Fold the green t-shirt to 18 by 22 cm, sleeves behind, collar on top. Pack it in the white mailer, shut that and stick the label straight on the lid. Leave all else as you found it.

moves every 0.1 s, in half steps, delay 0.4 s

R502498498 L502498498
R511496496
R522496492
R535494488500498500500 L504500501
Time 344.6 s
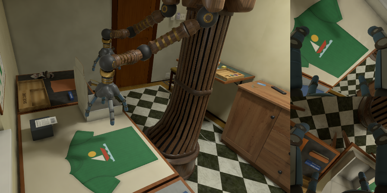C527 R432648641500600500539500408195t500390679i609500679m500609679r391500679e475585736 L460652483500600500461500592195t500610679i610500679m500390679r390500679e507589576

R550490483500496500500
R561486477500496500500
R566486474500496500500e482482497
R570488475500494500500e474470497
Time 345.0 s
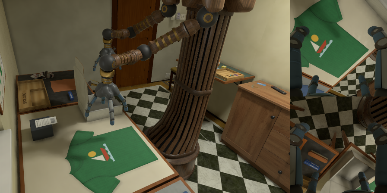C527 R436647640500600500539500408195t500390679i609500679m500609679r391500679e475586736 L460652483500600500461500592195t500610679i610500679m500390679r390500679e507589576

R570488477500494500500e485488491
R570488475500496498500e482488486
R570486475500496498500e470474484
R570486475500494500500e475484479
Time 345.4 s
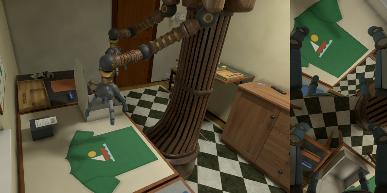C527 R450645634499600500543500410195t500390679i609500679m500609679r391500679e474584736 L460652483500600500461500592195t500610679i610500679m500390679r390500679e507589576

R570488475e487504473
R570488473500496498500e477494469
R570488475500494498500e466474467
R570486475e470486464
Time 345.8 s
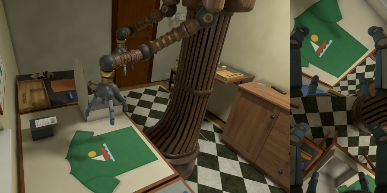C527 R464642629499600500546500411195t500390679i609500679m500609679r391500679e469581733 L460652483500600500461500592195t500610679i610500679m500390679r390500679e507589576

R570486475500496498500e477498459
R568488474500494498500e466480455
R563488477e468478455
R552492481500496500500
